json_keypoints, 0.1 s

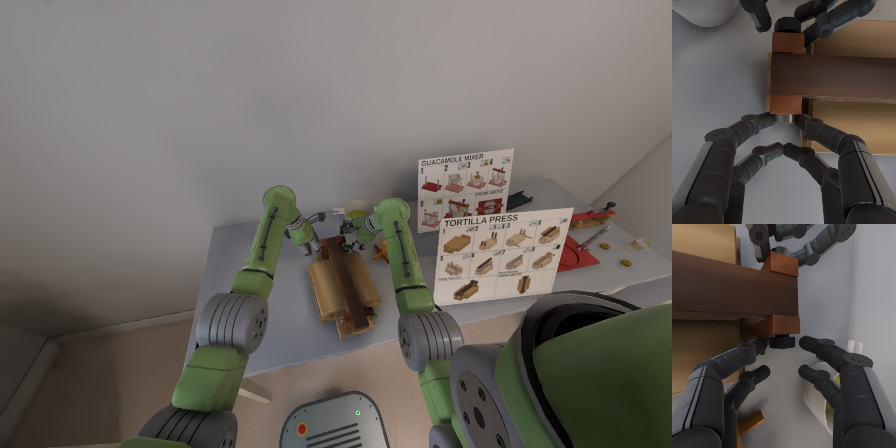R 602 -175 95, 42 35 -84, 88 6 46, 34, tips 18 -25 147, 18 25 147, -18 24 146, -18 -25 147. L 591 -44 92, 3 -31 -95, -100 -9 0, 18, tips 18 17 147, 18 -17 147, -18 -7 143, -18 6 143. Base. Camera 112 -18 730, 66 -15 -74, -22 -98 0
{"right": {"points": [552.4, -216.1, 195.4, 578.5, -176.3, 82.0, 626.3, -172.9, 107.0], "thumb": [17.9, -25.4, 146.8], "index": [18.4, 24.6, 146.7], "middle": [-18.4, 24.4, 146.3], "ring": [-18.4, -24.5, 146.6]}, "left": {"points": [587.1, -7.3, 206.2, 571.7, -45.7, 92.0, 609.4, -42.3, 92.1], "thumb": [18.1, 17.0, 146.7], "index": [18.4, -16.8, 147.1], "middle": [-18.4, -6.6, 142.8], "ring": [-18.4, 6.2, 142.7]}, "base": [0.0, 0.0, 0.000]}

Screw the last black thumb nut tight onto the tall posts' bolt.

{"right": {"points": [550.1, -215.0, 195.6, 575.8, -175.1, 82.1, 623.9, -171.7, 107.1], "thumb": [17.9, -25.3, 146.9], "index": [18.4, 24.5, 146.8], "middle": [-18.4, 24.8, 146.3], "ring": [-18.4, -24.5, 146.8]}, "left": {"points": [587.0, -7.1, 206.9, 579.2, -45.0, 92.7, 602.0, -42.9, 92.8], "thumb": [18.1, 6.5, 143.0], "index": [17.4, -1.0, 141.2], "middle": [-18.4, -3.5, 141.4], "ring": [-18.4, 3.7, 142.1]}}
